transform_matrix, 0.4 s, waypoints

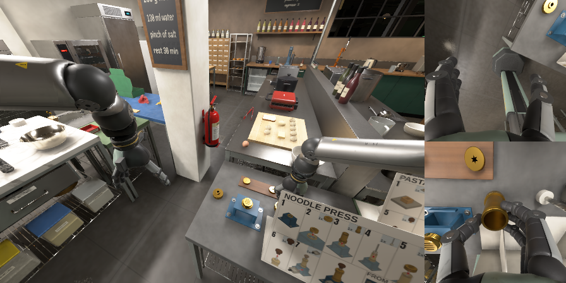R 547 -307 106, 1 1 -100, -24 -97 -1, 40, tips 0 -30 145, 23 18 146, 0 28 147, -23 17 146. L 416 251 344, 0 0 -100, 0 -100 0, 126, tips 0 76 145, 23 -74 147, 0 -74 147, -23 -74 147. Base. Camera 143 7 714, 80 7 -59, 8 -100 0
right matrix: 0.972 -0.235 0.006 0.547 -0.235 -0.972 0.005 -0.307 0.005 -0.007 -1.000 0.106; gripper: 0.040; thumb: 0.000 -0.030 0.145; index: 0.023 0.018 0.146; middle: 0.000 0.028 0.147; ring: -0.023 0.017 0.146
left matrix: 1.000 0.001 -0.003 0.416 0.001 -1.000 0.000 0.251 -0.003 0.000 -1.000 0.344; gripper: 0.126; thumb: 0.000 0.076 0.145; index: 0.023 -0.074 0.147; middle: 0.000 -0.074 0.147; ring: -0.023 -0.074 0.147
base: 0.000 0.000 0.000

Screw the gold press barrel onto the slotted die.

right matrix: 0.767 -0.642 0.001 0.582 -0.642 -0.767 -0.004 -0.227 0.004 0.003 -1.000 0.193; gripper: 0.027; thumb: 0.000 -0.009 0.138; index: 0.023 0.009 0.143; middle: 0.000 0.008 0.142; ring: -0.023 0.010 0.144
left matrix: 1.000 0.001 -0.001 0.415 0.001 -1.000 0.000 0.252 -0.001 0.000 -1.000 0.344
